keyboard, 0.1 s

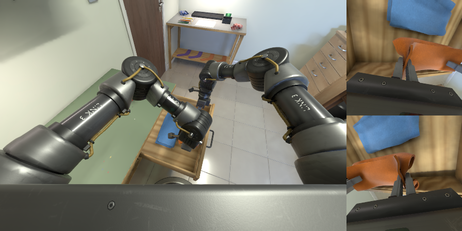R 158 598 443, -15 94 -31, 34 34 88, 9. L 85 598 259, 9 94 33, 35 -34 87, 10. Base. Head 0 54. Camera 1385, 0 81 58, 100 0 0

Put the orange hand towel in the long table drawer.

R> f12 s1 x4 L> d1 f12 x4
